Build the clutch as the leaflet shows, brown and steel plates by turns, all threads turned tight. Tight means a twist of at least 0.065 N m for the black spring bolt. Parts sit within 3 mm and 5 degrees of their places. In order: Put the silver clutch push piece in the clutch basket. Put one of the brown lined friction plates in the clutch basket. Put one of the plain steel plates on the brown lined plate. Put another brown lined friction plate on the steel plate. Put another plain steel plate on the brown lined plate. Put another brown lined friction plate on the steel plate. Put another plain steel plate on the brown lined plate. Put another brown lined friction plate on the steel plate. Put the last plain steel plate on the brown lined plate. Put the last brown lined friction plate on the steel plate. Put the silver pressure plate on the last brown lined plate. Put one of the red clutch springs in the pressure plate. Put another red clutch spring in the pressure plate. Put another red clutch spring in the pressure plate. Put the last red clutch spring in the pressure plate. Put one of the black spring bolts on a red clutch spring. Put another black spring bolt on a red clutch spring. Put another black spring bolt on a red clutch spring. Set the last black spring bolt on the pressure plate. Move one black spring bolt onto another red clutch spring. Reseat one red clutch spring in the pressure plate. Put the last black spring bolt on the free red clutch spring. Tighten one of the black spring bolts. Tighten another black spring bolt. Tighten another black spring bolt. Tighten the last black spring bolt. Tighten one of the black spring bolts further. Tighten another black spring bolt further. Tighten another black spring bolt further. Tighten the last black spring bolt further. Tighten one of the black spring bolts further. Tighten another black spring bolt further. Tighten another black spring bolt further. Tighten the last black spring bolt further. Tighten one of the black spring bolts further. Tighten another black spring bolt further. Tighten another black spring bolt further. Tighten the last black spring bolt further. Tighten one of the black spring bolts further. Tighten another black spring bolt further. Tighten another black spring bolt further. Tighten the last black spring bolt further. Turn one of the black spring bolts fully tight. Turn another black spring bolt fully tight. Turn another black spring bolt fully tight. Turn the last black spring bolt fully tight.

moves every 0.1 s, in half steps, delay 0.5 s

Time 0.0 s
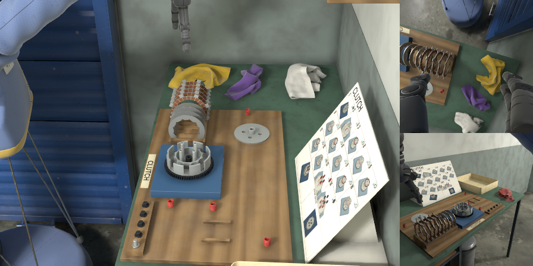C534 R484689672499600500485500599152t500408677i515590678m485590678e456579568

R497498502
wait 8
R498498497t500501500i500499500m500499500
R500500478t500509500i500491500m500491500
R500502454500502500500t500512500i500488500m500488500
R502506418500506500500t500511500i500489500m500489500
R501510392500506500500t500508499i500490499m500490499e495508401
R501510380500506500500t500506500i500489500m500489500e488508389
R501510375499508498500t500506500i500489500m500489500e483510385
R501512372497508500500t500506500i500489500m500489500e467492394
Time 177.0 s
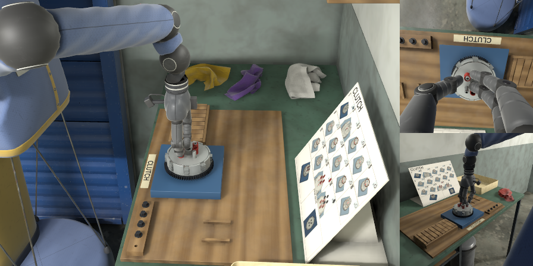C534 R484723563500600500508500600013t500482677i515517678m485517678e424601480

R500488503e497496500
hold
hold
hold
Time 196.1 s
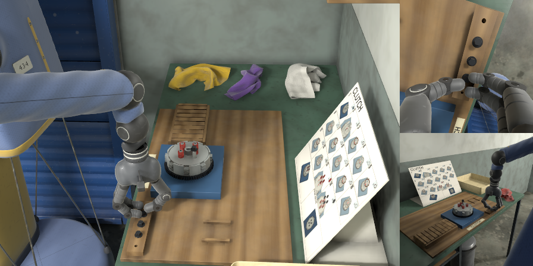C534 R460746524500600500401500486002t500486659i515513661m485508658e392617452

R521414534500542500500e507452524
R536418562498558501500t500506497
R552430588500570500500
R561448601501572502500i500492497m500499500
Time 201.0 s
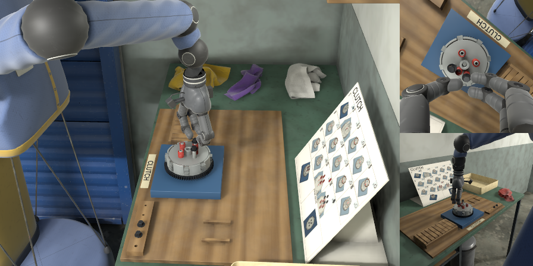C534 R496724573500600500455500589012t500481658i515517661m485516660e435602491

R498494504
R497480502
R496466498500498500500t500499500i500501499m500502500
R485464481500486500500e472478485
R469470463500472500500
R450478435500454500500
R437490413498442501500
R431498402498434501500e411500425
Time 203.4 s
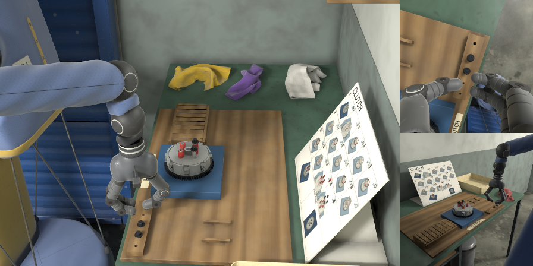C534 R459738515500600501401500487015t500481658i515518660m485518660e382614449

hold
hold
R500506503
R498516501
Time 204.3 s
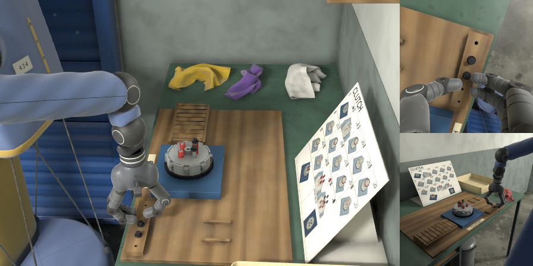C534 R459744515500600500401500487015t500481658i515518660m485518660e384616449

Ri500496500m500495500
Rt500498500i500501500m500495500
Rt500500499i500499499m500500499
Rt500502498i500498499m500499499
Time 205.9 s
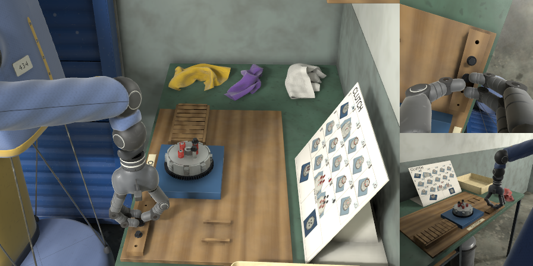C534 R459744515500600500401500487001t500487658i515514661m485506657e384619448

R544436601500482503500e574440558
R547452613501482502500e586450564
R548458615500482500500e586458567
R545466617502484499500e585466570
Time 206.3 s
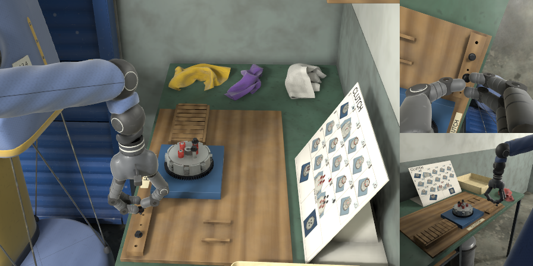C534 R461731518501600500402501482001t500487658i515514661m485506657e384612451

R545474620502484499500e586472574
R540486621502484499500e585480577
R537496613502486499500e580490573
R529500594502490499500e565496562
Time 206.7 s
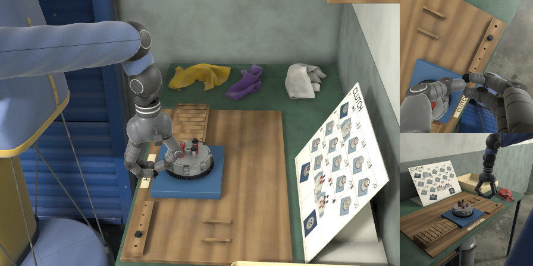C534 R471720540500600499405500469000t500487658i515514660m485505657e401599465

R523500574502492499500e549500546
R512510548
R506516525502498499500
R501518512
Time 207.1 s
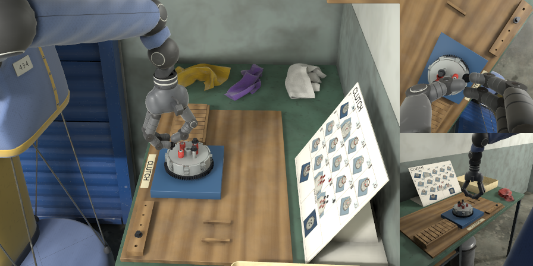C534 R480717564500600499409500459000t500487658i515514660m485505657e420593482

R501516504
R500510503
R500504503
hold
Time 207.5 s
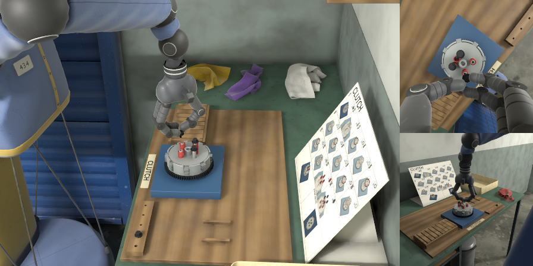C534 R483719575500600499410500456000t500487658i515514660m485505657e428593490

hold
hold
Rt500505498i500492496
hold
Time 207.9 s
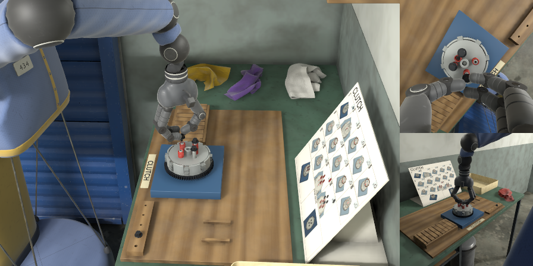C534 R484722575500600500410500456000t500487658i515514660m485505657e430595490

hold
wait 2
R498500501
R498502501
R498506501
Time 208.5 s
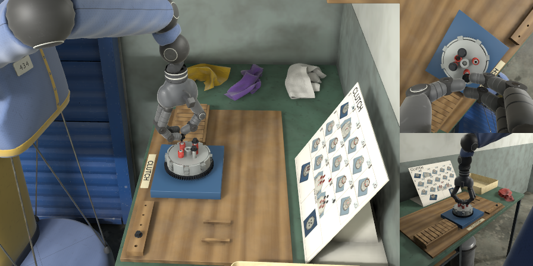C534 R484722575500600500410500456000t500487659i515514660m485505657e430595490

R500506503
R500508503
R500506503
hold
hold
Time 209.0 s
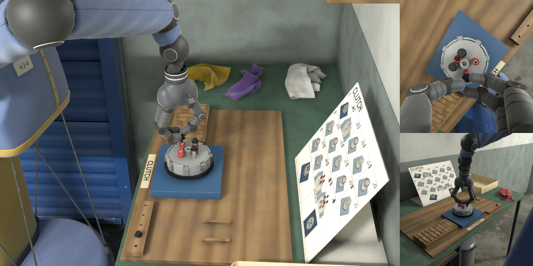C534 R484722575500600500410500456000t500487659i515514661m485505657e430596489

hold
Rt500503499i500495498
Rt500501500i500499500
Rt500498500i500502500m500502500
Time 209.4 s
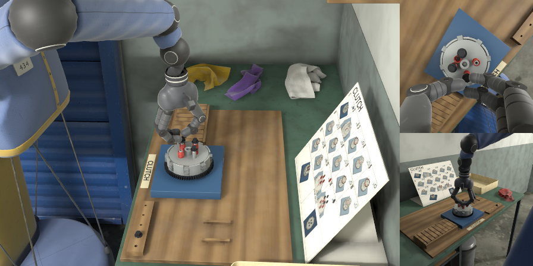C534 R484724575500600500410500456000t500487659i515514661m485505657e431597489

Rt500497500i500503500m500503500
Rt500495499i500505499m500505500
Rt500496500i500502500m500508501
Rt500498500m500508502
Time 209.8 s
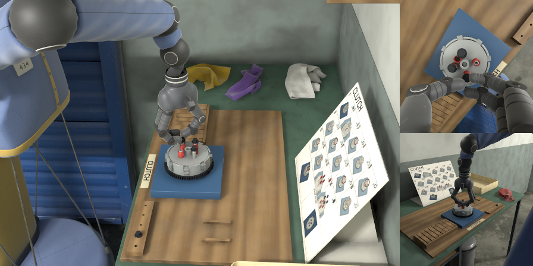C534 R484724575500600500410500456000t500487659i515514661m485505657e431597489

Ri500499500
hold
Rm500502501
R498496501
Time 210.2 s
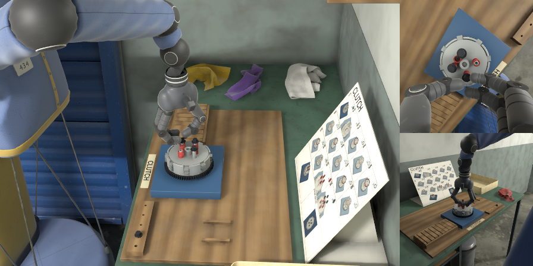C534 R484724575500600500410500456007t500483659i515517660m485509657e431597489

hold
R500488503
R498472504
R495462489500502500500t500499500i500501500m500502501
R486464463500506500500e458486468
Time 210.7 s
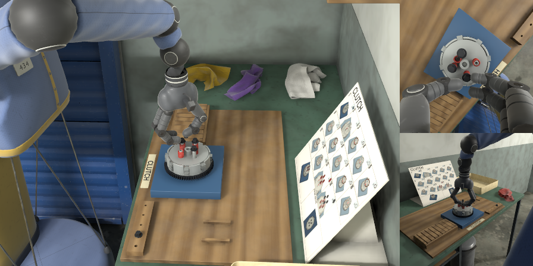C534 R484724575500600500410500456012t500482659i515517660m485516660e431597489

R475476430500510500500m500502500e441496446
R467486401500516500500t500499500e424508426
R463496384498518501500e416520417
R462504383498518501500e414528419
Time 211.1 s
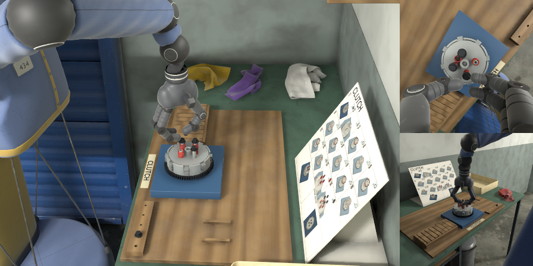C534 R484720574500600500410500456012t500482659i515517660m485516660e428595488

R461512388498516501500e415532423
R459518389498516501500e414536426
R458526390498514501500e418544431
R457534389498514501500e416552432
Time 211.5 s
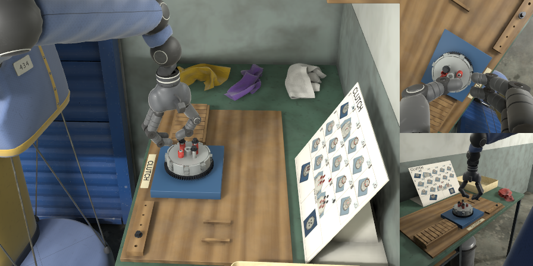C534 R478717555500600500406501465015t500481659i515518661m485518660e413595475

R456538394498512501500e419552440
R457540403497512500500e422550447
R466538419497510500500e437546459
R473538441497508500500e455540470
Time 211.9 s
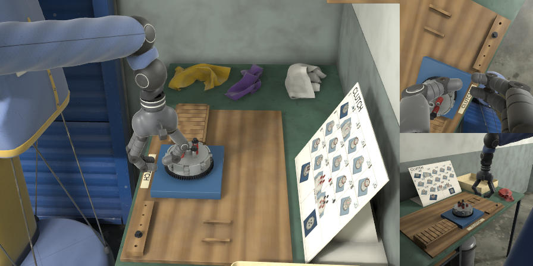C534 R469721532500600501403500476015t500481659i515518661m485518660e394603459

R484542463
R491548484498502501500
R497544495
R500532500
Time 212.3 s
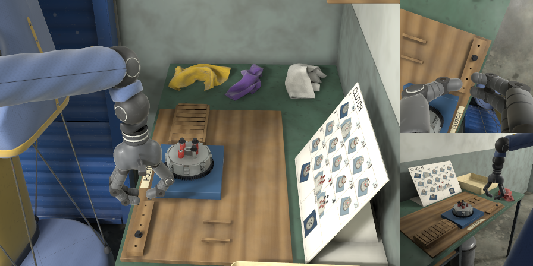C534 R461730511500600501401500484015t500481659i515518661m485518660e378613448

R500518503
R498508504499500498500
hold
hold
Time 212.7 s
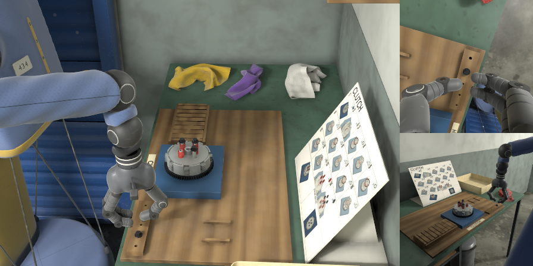C534 R459739506499600501401499486015t500481659i515518661m485518660e376619445

hold
R500508503
R500516503
R498520501
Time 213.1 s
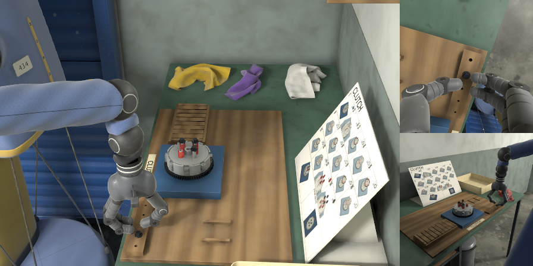C534 R458742506500600500401500487015t500481659i515518661m485518660e377620445

R498514501t500505500i500495499m500496500e502506499
Rm500495500
Rt500505500i500495500
Rt500500499i500499499m500495500
Rm500495500
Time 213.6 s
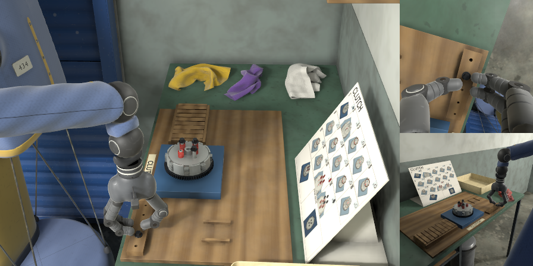C534 R459745506500600500401500486015t500481659i515518661m485518660e378622445

Rm500495500
R500498503m500495500
R500498503t500503498i500498499m500500499
Rt500505498i500496499m500499499
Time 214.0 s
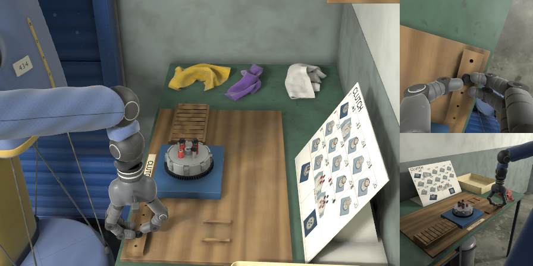C534 R459746506500600500401500486010t500482660i515517661m485514660e378621445

Rt500507497i500494498m500499498
hold
Rt500507497i500493497m500498499
R497496502
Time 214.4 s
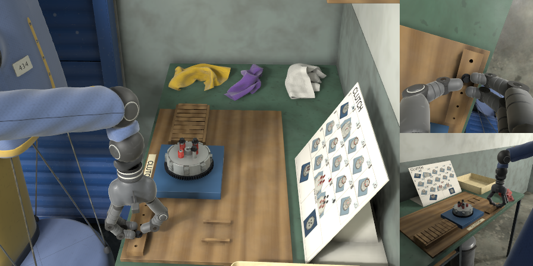C534 R459747506500600500401500486008t500482659i515516660m485508660e378622445

R497486502
R497474502t500507496
R497460502500494500500
R499448506500484500500
R504430519500462500500e495466511
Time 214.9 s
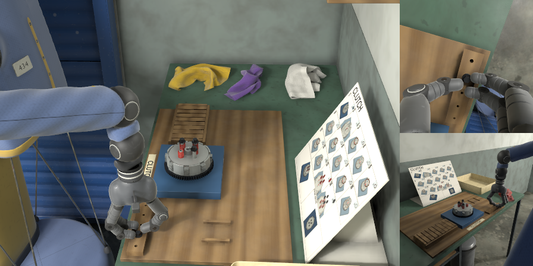C534 R459747506500600500401500486007t500483659i515517661m485507658e378621445

R513416540498438501500e513448522
R527422574498418501500e544438538
R538438603498406501500t500505497i500491495e573440552
R544450616500400500500e586440564
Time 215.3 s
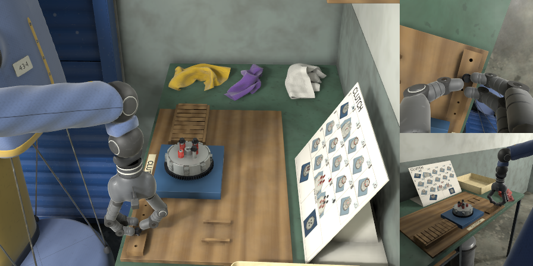C534 R458741506500600500401500484006t500484659i515518661m485506658e376619445

R545456620500398500500e586444567
R546462619500398500500e585452570
R545470617500400500500e585460573
R543482611503408500500e581468570
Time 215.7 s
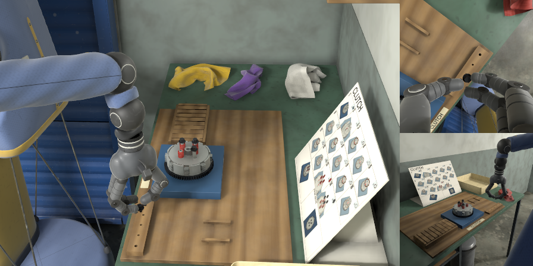C534 R462726516500600500420500441006t500484659i515518661m485506658e385607453

R540492599503420500500e572478565
R533498582502434499500
R525502563502450499500
R516508540502468499500
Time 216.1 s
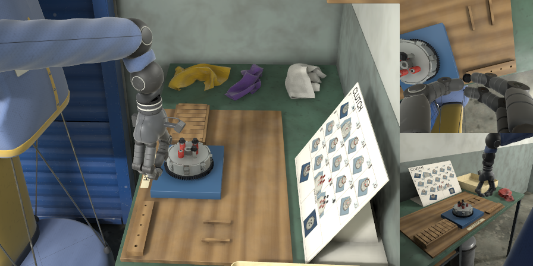C534 R472718540500600499480499402006t500484659i515518661m485506658e403595469

R509514523502482499500
R502518510502492499500
R499518506
R500512503
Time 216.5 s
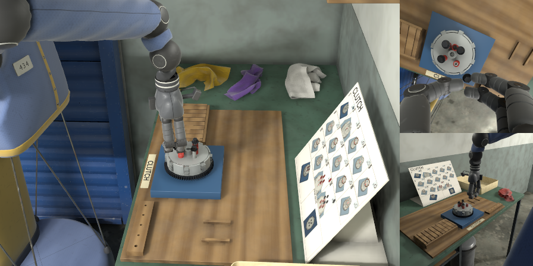C534 R480717559500600499534499406006t500484659i515518661m485506658e417590482

R500504503
hold
hold
hold
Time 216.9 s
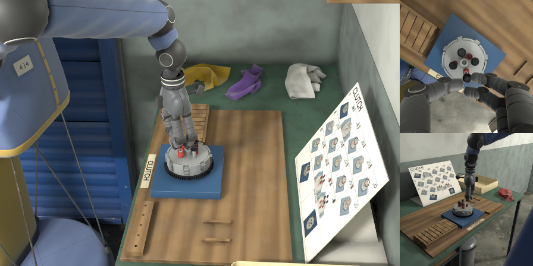C534 R482720563500600500545500411006t500484659i515518661m485506658e421592483

hold
hold
hold
hold
R497498502
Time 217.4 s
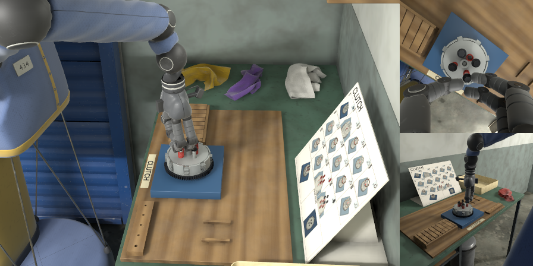C534 R482722563500600500545500411006t500484659i515518661m485506658e421593483

R496500505t500505498i500490494
R496502505
R498506504
R500506503
R500506503
R500504503
hold
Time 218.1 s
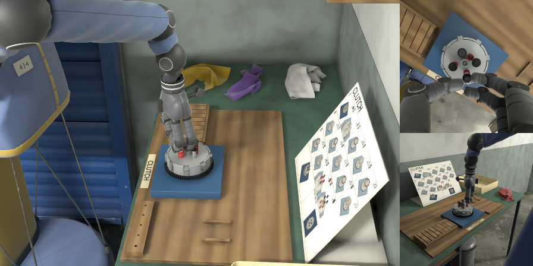C534 R482722563500600500545500411006t500483660i515517661m485506658e421593483

hold
hold
Rt500503498i500496498
Rt500500499i500499500
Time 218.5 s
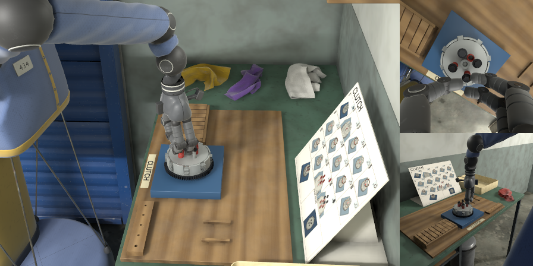C534 R482724563500600500545500411006t500483660i515517660m485506658e422594483

Rt500498500i500502500m500502500
Rt500497500i500503500m500503500
Rm500504500
Rt500499500i500501500m500507501
Rt500501499i500498500m500507502
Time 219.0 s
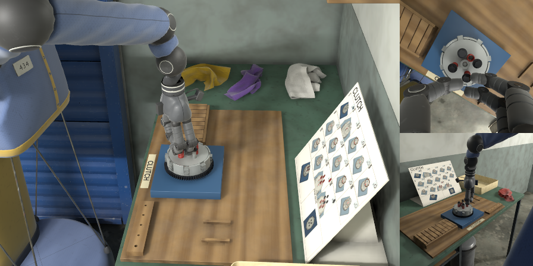C534 R482724563500600500545500411006t500483660i515517660m485506658e422594483

Ri500497500
Rm500503501
hold
hold
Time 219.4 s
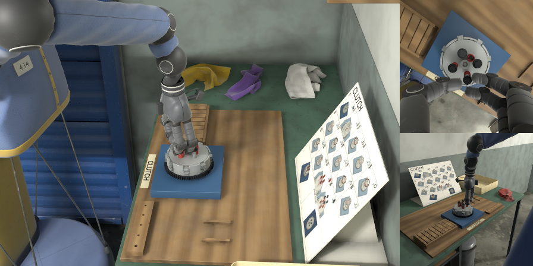C534 R482724563500600500545500411012t500480660i515519660m485510658e422594483

Rt500501500
R498488501
R498472501e487484499
R500462503500518500500t500499500i500502500m500502500e486482500
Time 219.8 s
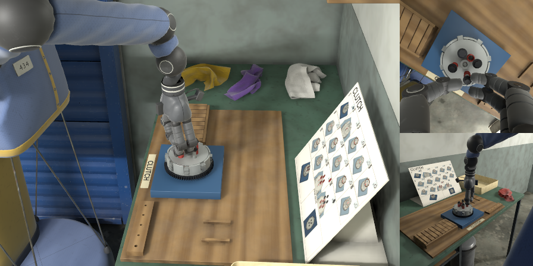C534 R482724563500600500545500411012t500481659i515517660m485516660e422594483

R502466506500550500500e493492500
R507478507500576500500e502508496
R509488506500592500500e507514495
R509494506501598502500e509518496
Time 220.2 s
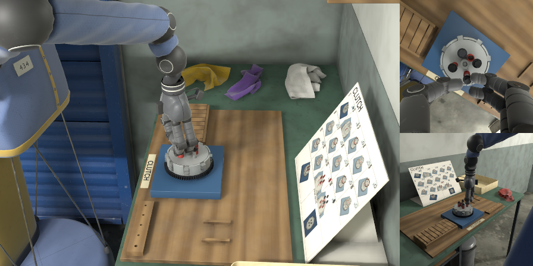C534 R482722563500600500545500410012t500482659i515516660m485516660e421592483

R509494506500602500500e511518495
R509494506500600500500e511518495
R509496506500602500500e511520495
R509496506500600500500e511520495
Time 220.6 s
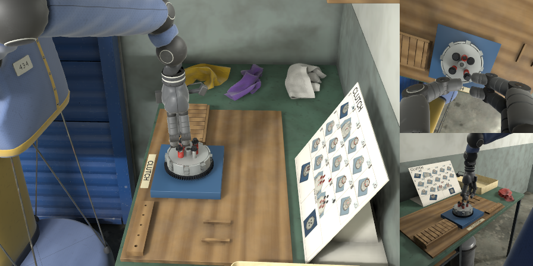C534 R483717564500600500499500400014t500481659i515518660m485518660e420592483

R509496506500600500500e511520495
R509494506500600500500e508518494
R509496503500602500500e508520494
R508496501500602500500e507520493
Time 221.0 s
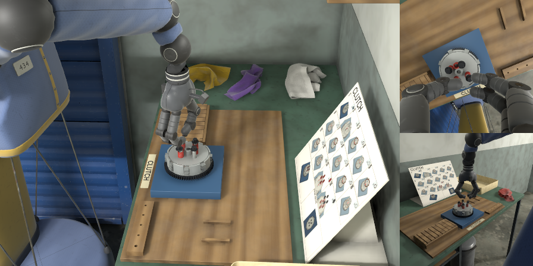C534 R486717565500600500432500427015t500481659i515518660m485518660e423595483

R507496503500600500500
R507498503500600500500e507518493
R507498500500600500500
R509498499500600500500
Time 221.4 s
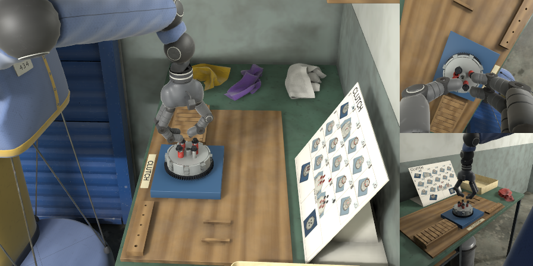C534 R488716565500600500401500490015t500481659i515518660m485518660e425598483

R507498500500602500500e506522491
R506500498500600500500
R506498498500602500500e503518491
R505498497500600500500
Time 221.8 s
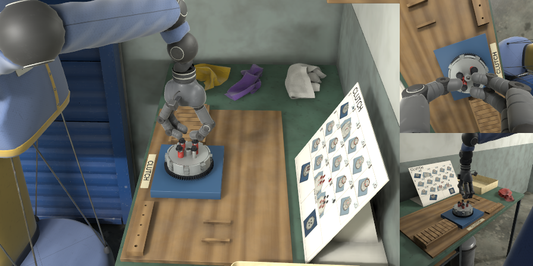C534 R490716565500600500418500558015t500481659i515518660m485518660e426601482

R505500497500602500500
R505502497500600500500e503522491
R507500495500600500500e496492501
R507498495500596500500e493480505
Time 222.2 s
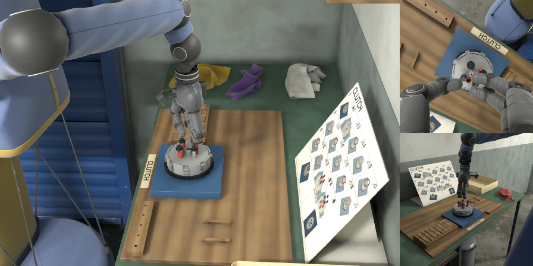C534 R491716564500600500478500597015t500481659i515518660m485518660e427605480

R506498498499590498500e495480506
R504504499499578498500e490464514
R502508499500560500500e489454520
R500510500502532499500e494474512
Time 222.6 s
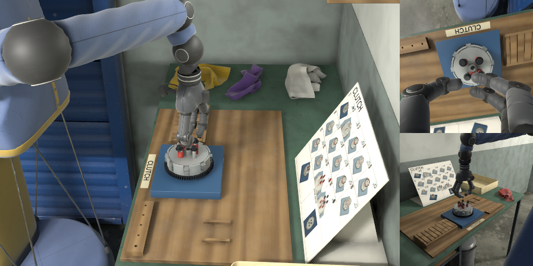C534 R493717562499600500548500588015t500481659i515518660m485518660e428607480

R498514501
R498510501
R498502501500500500500
R500498503
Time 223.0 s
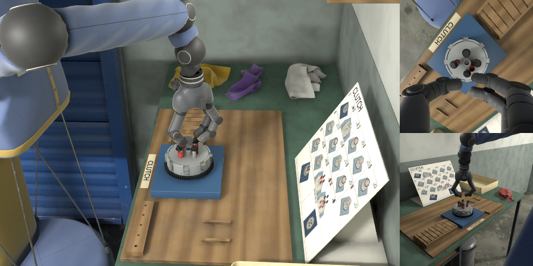C534 R494718562500600500587500549015t500481659i515518660m485518660e426599483

hold
hold
hold
R498506504
